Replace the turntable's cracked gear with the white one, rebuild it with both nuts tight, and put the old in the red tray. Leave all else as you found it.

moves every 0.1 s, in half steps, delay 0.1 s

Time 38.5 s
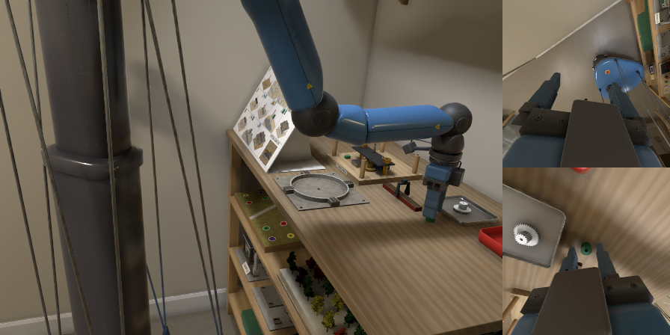C523 R613626475500600499438500422038e534562462 L379605579500600500592500460094e398570504

R488424549502502501500
R483434572502508501500
R480452587500528500500
R477466595500548500500
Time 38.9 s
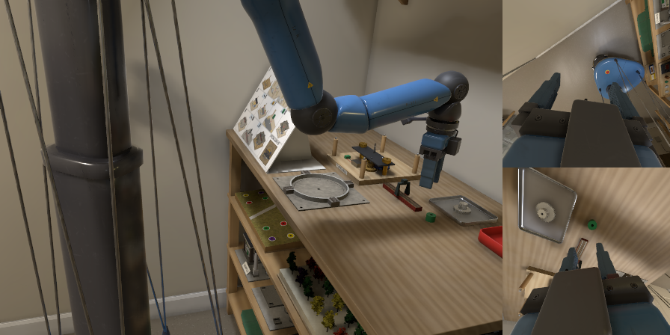C523 R611608486500600500436500423038e534562466 L379605578500600500592500460094e398570504

R478476598500554500500
R478484598500552500500
R475492598502548501500
R476494601502544501500
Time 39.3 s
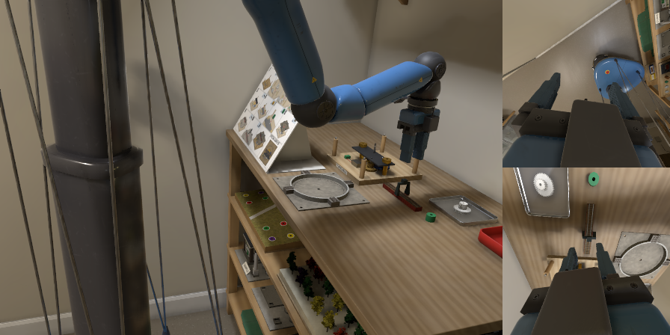C523 R606603507500600499412500452038e535560474 L379605579500600500592500460094e398570504

R477498599502540501500
R477500599500540500500
R477500599500540500500
R476498601501538498500
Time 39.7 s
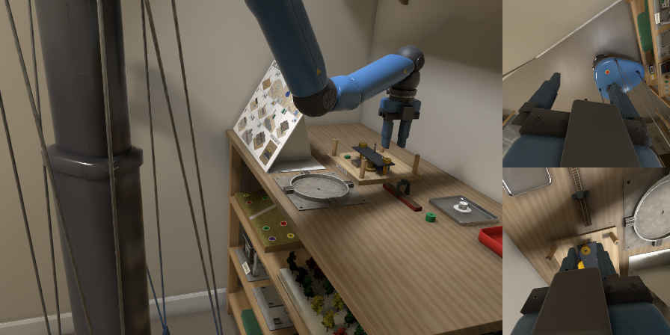C523 R600602529500600499402500483038e537557484 L379605579500600500592500460094e398570504

R476498601503538499500
R476500596502540501500
R478504586500542500500
R481508574501538498500
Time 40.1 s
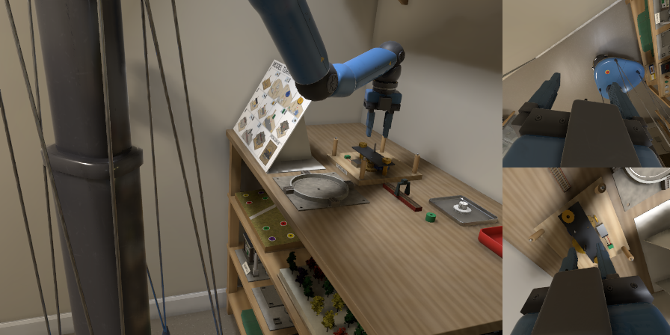C523 R596602549500600500400500509038e539550496 L379605579500600500592500460094e398570504

R487514558503524499500
R490518541502510501500
R495518523
R499514509
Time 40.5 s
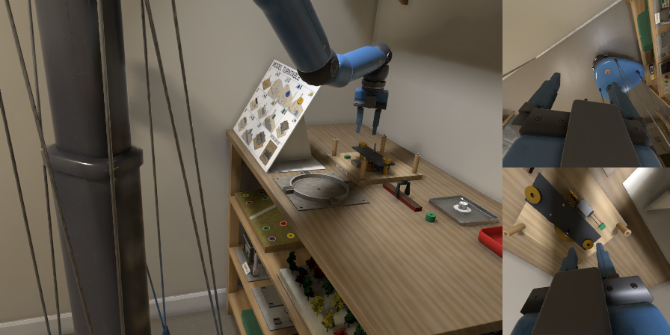C523 R592605565499600500405500531038e540544504 L379605579500600500592500460094e398570504

R500508500
hold
hold
hold
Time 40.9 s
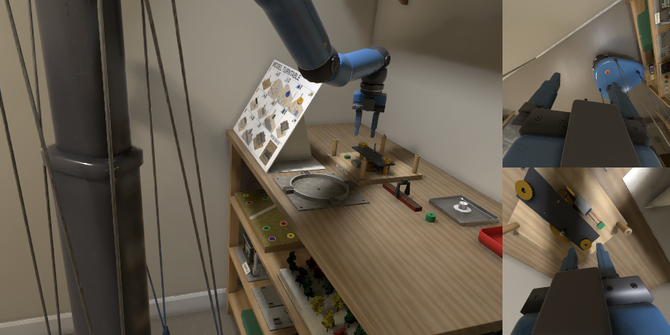C523 R592607566499600500405499531038e540543505 L379605579500600500592500460094e398570504

R500510500
R500522500501500498500
R500532500
R499538497
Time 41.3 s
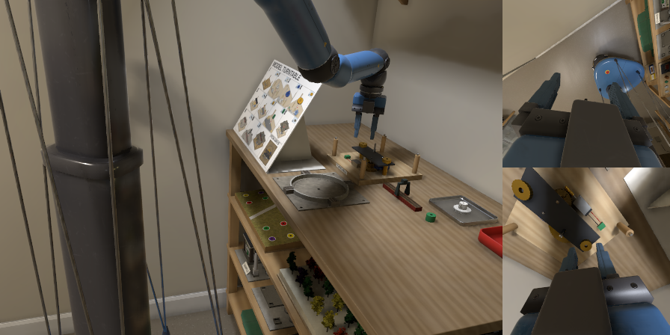C523 R592610566500600500405500531038e540543505 L379605579500600500592500460094e398570504

R500528500
R500516500
R500506500
hold
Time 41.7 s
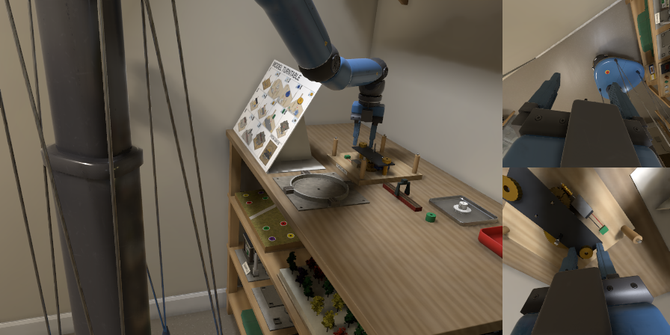C523 R592616566500600500405500531038e541543506 L379605579500600500592500460094e398570504

hold
R500500500500500500462
hold
R500500500
hold
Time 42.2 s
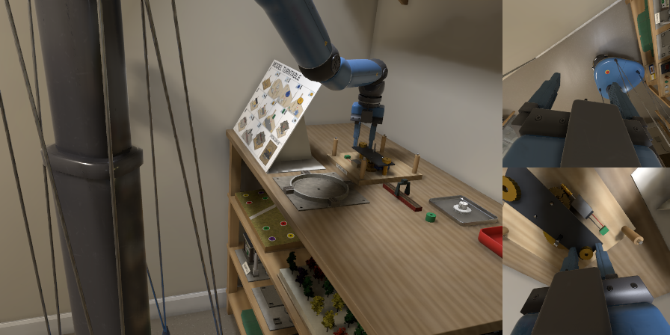C523 R592617566500600500405500531028e541542506 L379605579500600500592500460094e398570504

hold
hold
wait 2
R500500500500456500500
R500500500500418500500
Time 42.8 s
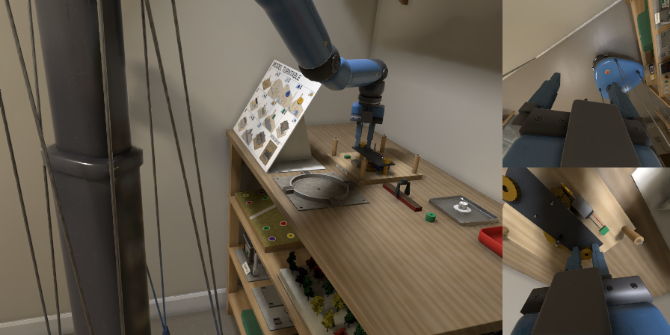C523 R592617566500600500404500527024e541543506 L379605579500600500592500460094e398570504

R500500500500440500500
R498500499500480500500
hold
hold
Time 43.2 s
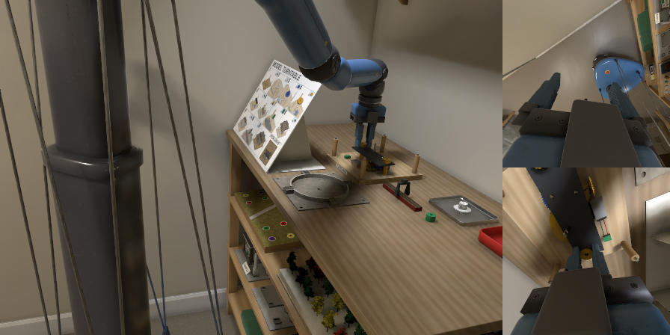C523 R592617566500600500400500492024e541542506 L379605579500600500592500460094e398570504

R498500499500454500500
R498500499500410500500
R498500499500396500500
R498500499500394500500
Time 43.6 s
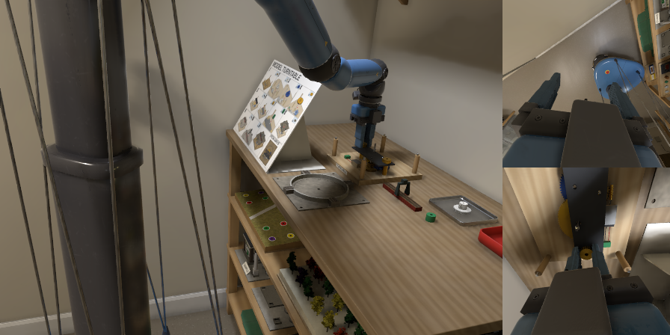C523 R592616566500600500413500451024e541543506 L379605579500600500592500460094e398570504

R498500499500394500500
R498500499500394500500
R498500499500392500500
R498500499500392500500
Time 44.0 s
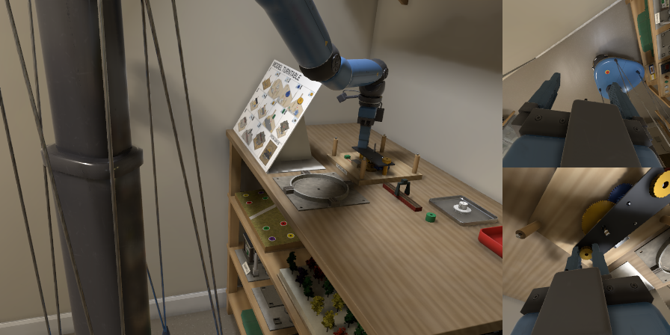C523 R592616566500600500475500403024e541542506 L379605579500600500592500460094e398570504

R498500499500394500500
R498500499500394500500
R498500499500394500500
R498500499500394500500
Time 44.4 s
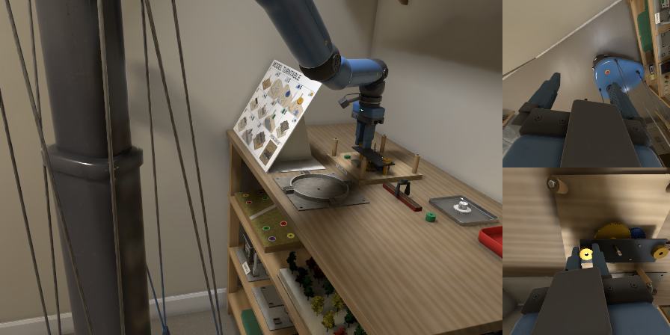C523 R592616566500600500553500415024e541542506 L379605579500600500592500460094e398570504

R498500499500394500500
R498500499500394500500
R498500499500394500500
R498500499500394500500
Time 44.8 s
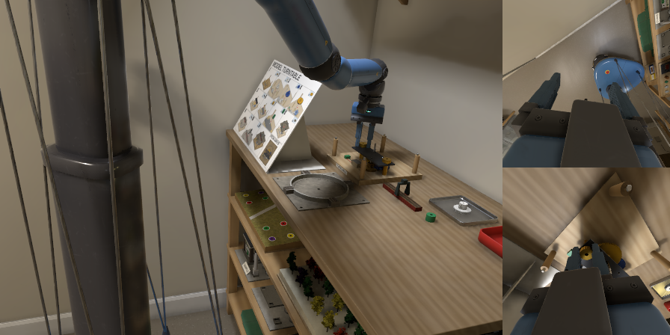C523 R592616566500600500598500480024e541542506 L379605579500600500592500460094e398570504

R498500499500394500500
R498500499500392500500
R498500499500394500500
R499500497500394500500
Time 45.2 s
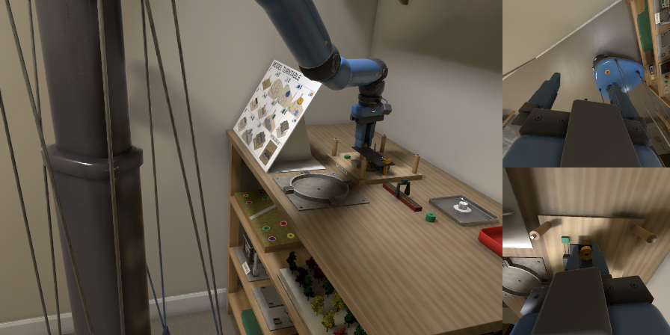C523 R592616566500600500582500557024e541542506 L379605579500600500592500460094e398570504

R499500497500394500500
R498500499500394500500
R498500499500394500500
R500500500500394500500
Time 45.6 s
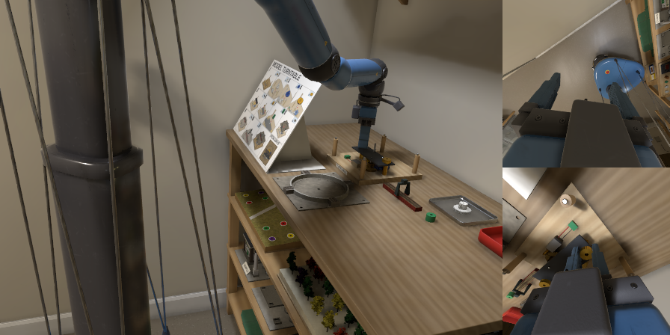C523 R592616566500600500516500599024e541542506 L379605579500600500592500460094e398570504

R500500500500394500500
R500500500500402500510
R500500500500438500500
hold
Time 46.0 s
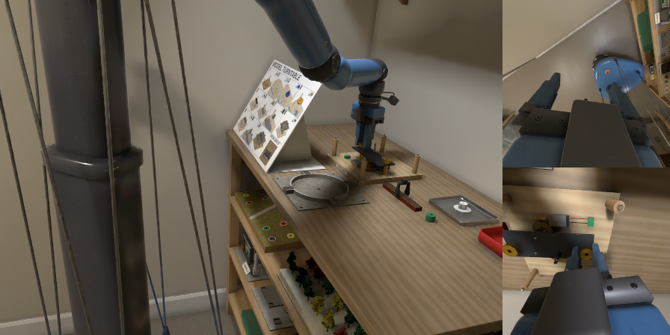C523 R592616566500600500445500584024e541542506 L379605578500600500592500460094e398570504

hold
hold
R500498500
R500498500500508500500
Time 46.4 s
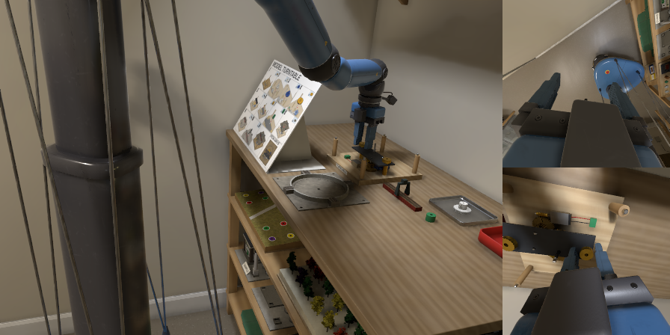C523 R592616566500600500442500581034e541542506 L379605579500600500592500460094e398570504

R501498498500546500500
R500498500500586500500
R498500499500604500500
R498500499500608500500
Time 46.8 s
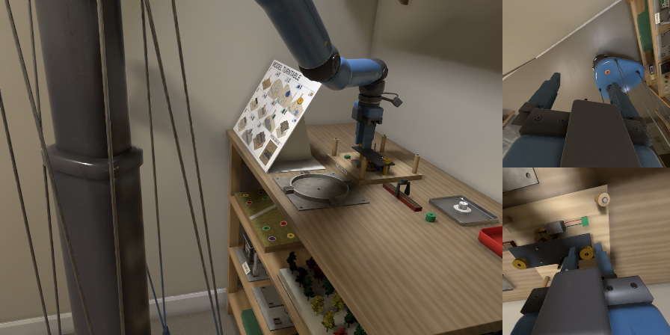C523 R592616566500600500482500598034e541542506 L379605579500600500592500460094e398570504

R500500500500608500500
R500500500500608500500
R500500500500608500500
R500498500500608500500
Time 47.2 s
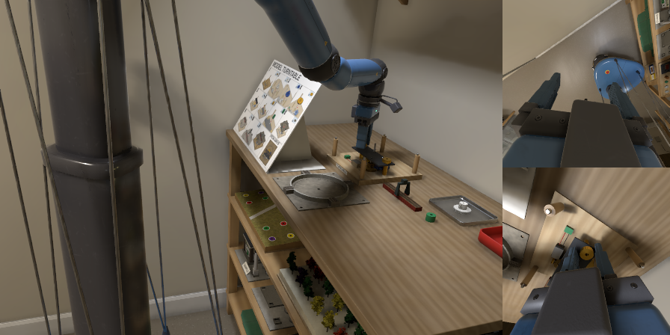C523 R592616566500600500560500580034e541543506 L379605579500600500592500460094e398570504

R500498500500608500500
R500500500500608500500
R500500500500608500500
R500498500500608500500
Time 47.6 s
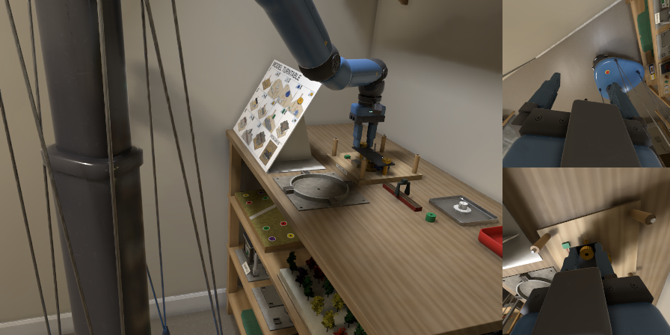C523 R592616566500600500600500510034e541542506 L379605579500600500592500460094e398570504

R500498500500608500500
R500500500500608500500
R498500499500608500500
R500498500502608501500
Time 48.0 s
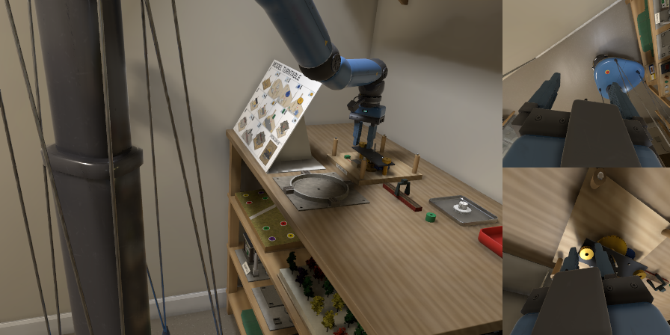C523 R592616566500600500575500434034e541542506 L379605579500600500592500460094e398570504

R500498500502608501500
R501500498500608500500
R499500497500608500500
R500500500500608500500
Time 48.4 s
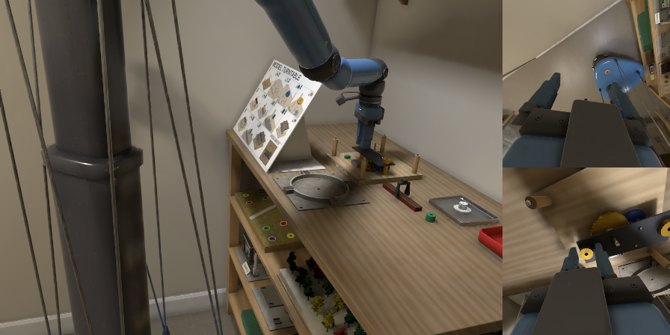C523 R592616566500600500502500400034e541542506 L379605579500600500592500460094e398570504

R500500500500608500500
R500500500500608500500
R500500500500608500500
R500498500500608500500
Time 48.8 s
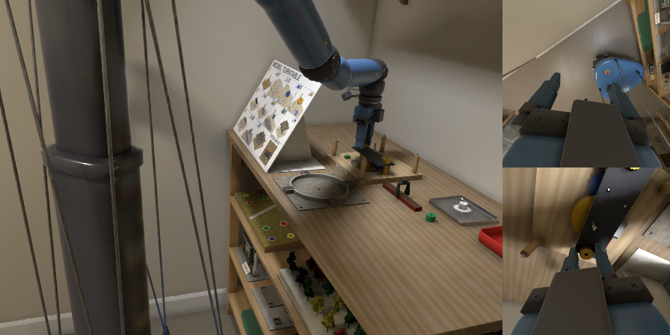C523 R592616566500600500428500431034e541542506 L379605579500600500592500460094e398570504

R500498500500608500500
R498500499500608500500
R500500500500608500500
R500500500500602500466
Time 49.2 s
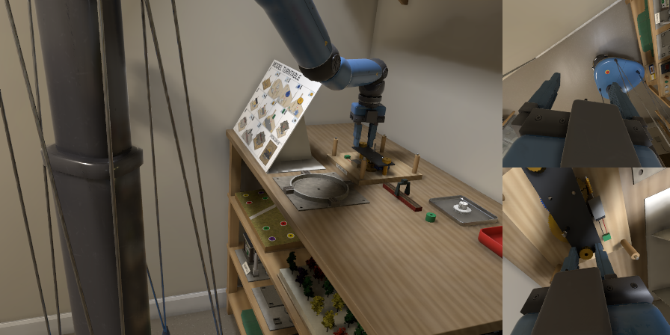C523 R592616566500600500400500506034e541542506 L379605579500600500592500460094e398570504

R500498500500564500500
R500498500500524500500
hold
hold
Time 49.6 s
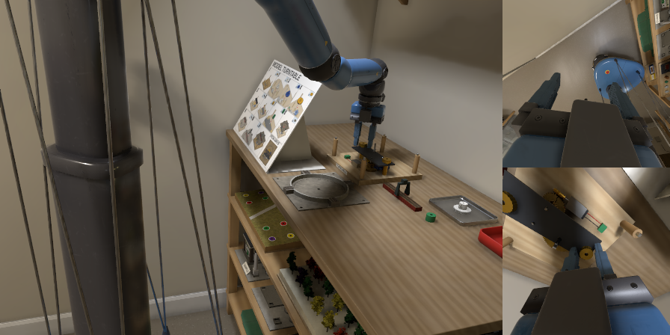C523 R592616566500600500410500544026e541542506 L379605579500600500592500460094e398570504

hold
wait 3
R498500499500454500500
R498500499500408500500
R498500499500394500500
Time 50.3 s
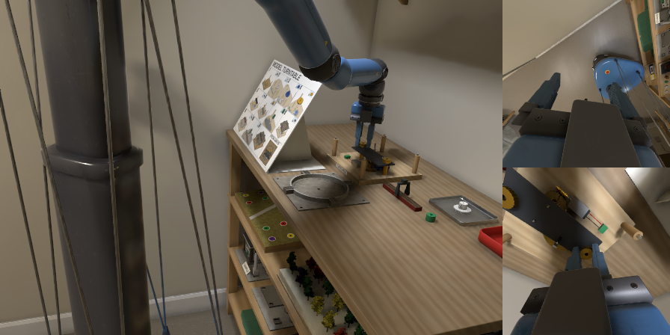C523 R592616566500600500405500531024e541542506 L379605579500600500592500460094e398570504

R498500499500392500500
R498500499500392500500
R498500499500392500500
R498500499500392500500
